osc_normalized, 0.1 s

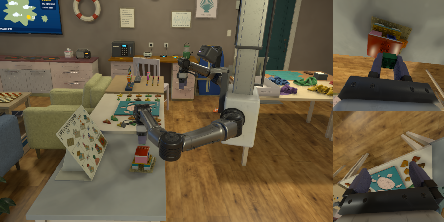R 420 -419 292, 0 0 -100, 0 100 0, 94. L 502 273 159, 0 0 -100, 22 -98 0, 30. Base. Camera 65 1511 832, 22 -91 -36, -97 -25 2

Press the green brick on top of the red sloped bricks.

[0.000, 0.000, 0.000, 0.000, 0.000, 0.000, -1.00, -0.005, 0.013, -0.028, -0.001, -0.001, -0.030, 1.00, 0.000, 0.000, 0.000]
